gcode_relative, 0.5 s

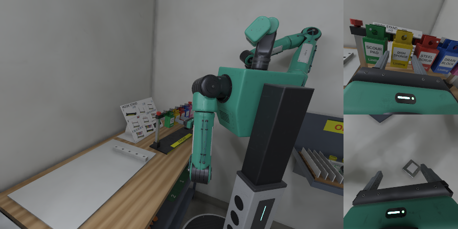R 362 -286 551, 25 -78 -58, 25 63 -74, 110. L 447 233 210, 75 66 1, 66 -75 0, 65. Base. Camera -608 605 608, 91 -27 -31, -25 -96 9

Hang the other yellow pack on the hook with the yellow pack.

T1 G91 G1 X-0.2 Y-0.3 Z0.0
T2 G91 G1 X-67.4 Y-58.9 Z16.9 A8.1 B-8.7 C-0.7 S79.9
